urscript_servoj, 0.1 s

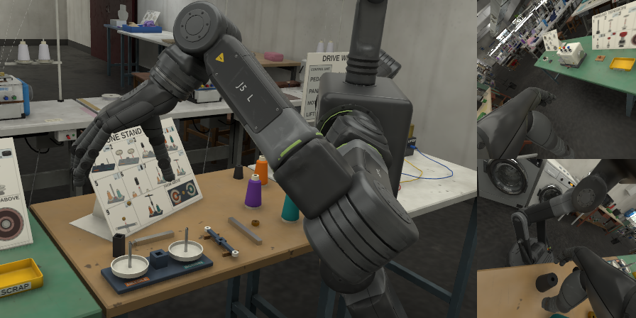R joints 66 117 -126 122 -61 45 55, 30 -390 61, 0 0 -100, -10 100 0, 74, tips 15 3 124, 24 90 125, 6 94 125, -10 40 66, -21 40 59. L joints 115 91 -74 121 84 -99 43, 330 432 453, 0 -1 -100, -96 -29 0, 96, tips 15 12 123, 21 -106 124, 4 -106 125, -13 -107 122, -28 -104 102. Torso joints 379. Base. Camera 93 1070 711, 12 -94 -32, -99 -15 7
servoj([1.1457, 2.0345, -2.1918, 2.1260, -1.0665, 0.7898, 0.9674]) # right
rq_move(60) # right
set_thumb([0.015, 0.003, 0.124]) # right
set_index([0.024, 0.090, 0.125]) # right
set_middle([0.006, 0.094, 0.125]) # right
set_ring([-0.010, 0.040, 0.066]) # right
set_little([-0.021, 0.040, 0.059]) # right
servoj([1.9994, 1.5824, -1.2905, 2.1073, 1.4663, -1.7311, 0.7547]) # left
rq_move(0) # left
set_thumb([0.015, 0.012, 0.123]) # left
set_index([0.021, -0.106, 0.124]) # left
set_middle([0.004, -0.106, 0.125]) # left
set_ring([-0.013, -0.107, 0.122]) # left
set_little([-0.028, -0.104, 0.102]) # left
set_torso([0.379])
set_base([0.000, 0.000, 0.0000])

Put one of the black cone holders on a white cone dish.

servoj([1.1734, 1.9929, -2.2534, 2.0921, -1.0566, 0.7512, 0.9468]) # right
rq_move(103) # right
set_thumb([0.015, 0.010, 0.124]) # right
set_index([0.024, 0.084, 0.125]) # right
set_middle([0.006, 0.082, 0.125]) # right
servoj([2.0026, 1.5789, -1.2873, 2.1037, 1.4684, -1.7368, 0.7537]) # left
set_torso([0.377])
set_base([0.000, 0.000, 0.0002])
